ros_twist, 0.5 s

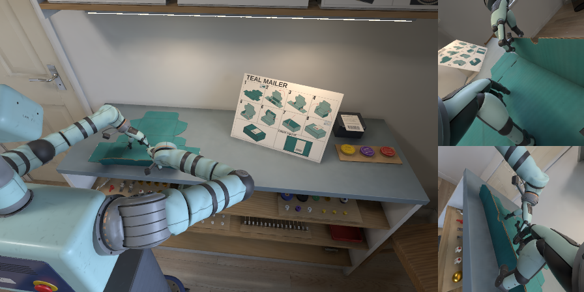R 456 -73 43, 15 13 -98, 72 66 20, 30, tips 13 10 91, 13 68 91, 5 37 62. L 561 31 11, -1 -1 -100, -1 100 -1, 60, tips 13 11 102, 14 -87 104, 5 -37 63. Base. Camera -190 -430 820, 70 9 -71, 12 -99 -1

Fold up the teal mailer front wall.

right_twist: {linear: {x: 0.043, y: 0.091, z: 0.021}, angular: {x: 0.02, y: -0.02, z: 0.60}}
right_gripper: {position: 0.030}
right_thumb: {thumb_x: 0.000, thumb_y: 0.000, thumb_z: 0.000}
right_index: {index_x: 0.000, index_y: 0.000, index_z: 0.000}
right_middle: {middle_x: 0.000, middle_y: 0.000, middle_z: 0.000}
left_twist: {linear: {x: 0.000, y: 0.000, z: 0.000}, angular: {x: 0.00, y: 0.00, z: 0.00}}
left_gripper: {position: 0.045}
left_thumb: {thumb_x: -0.002, thumb_y: -0.001, thumb_z: 0.000}
left_index: {index_x: -0.002, index_y: -0.001, index_z: -0.002}
left_middle: {middle_x: 0.000, middle_y: 0.000, middle_z: 0.000}
cmd_vel: {linear: {x: 0.000, y: 0.000}, angular: {z: 0.000}}
